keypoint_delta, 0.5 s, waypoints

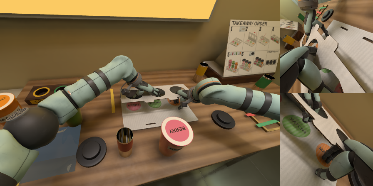R 214 418 369, 0 100 0, -20 0 98, 24, tips 13 21 104, 18 58 105, 4 58 105. L 52 397 369, 1 100 0, -98 1 -20, 81, tips 13 25 95, 18 -103 96, 4 -103 97. Base. Head -17 31. Camera 432, 5 69 72, 100 -7 0

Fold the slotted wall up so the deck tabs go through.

R501505500500499496498499505t498499500i500500500m500500499 L499537500501501499501500500t500499501i500500500m500500500 B500500500
